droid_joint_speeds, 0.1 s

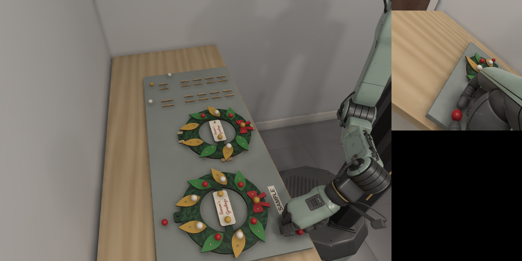R joints -83 11 100 -31 -87 50, 239 522 873, 2 1 -100, 88 47 2, 13, tips 22 33 129, 23 79 130, 8 52 90, -13 49 79. Torso joints 688. Base. Camera 410 901 1636, 23 -65 -72, -95 -30 -3

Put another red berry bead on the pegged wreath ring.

[0.00, 0.00, 0.00, 0.00, 0.00, 0.00, 0.90, -0.005, 0.020, -0.011, 0.001, -0.009, -0.006, 0.000, 0.000, 0.000, 0.000, 0.000, 0.000, 0.000, 0.000, 0.000, 0.00]
